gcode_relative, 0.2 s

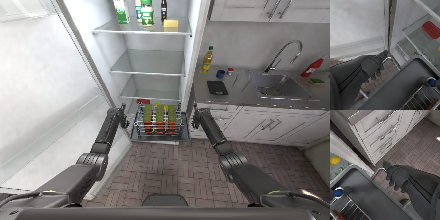R 607 -176 78, 23 65 -73, 17 -76 -62, 0, tips 53 81 67, 19 67 86, 4 60 87, -11 57 83, -26 55 73. L 609 246 77, 22 -65 -73, -18 -76 62, 0, tips 54 -81 67, 19 -67 86, 4 -59 86, -11 -57 83, -26 -56 74. Base. Head 0 49. Camera 139 1 756, 66 0 -76, 0 -100 0

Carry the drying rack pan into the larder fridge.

T1 G91 G1 X-1.5 Y3.2 Z-1.0 A0.0 B-0.3 C0.0 S0.0
T2 G91 G1 X-1.4 Y3.1 Z-1.1 A0.0 B-0.3 C0.0 S0.0
